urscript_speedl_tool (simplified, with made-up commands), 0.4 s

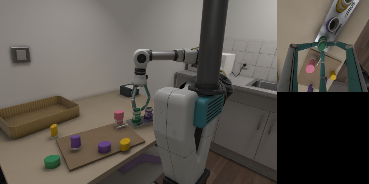R 22 404 897, 0 100 1, 53 1 -85, 36, tips 0 -25 199, 21 11 199, -21 11 199. Camera 497, 2 32 95, 100 -6 0

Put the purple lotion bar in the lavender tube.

speedl(in_tool([-0.045, 0.011, -0.092, 0.00, 0.00, 0.04]), a=5)
rq_move(197)
set_thumb([0.000, -0.003, 0.003])
set_index([0.002, 0.003, 0.003])
set_middle([-0.001, 0.000, 0.003])
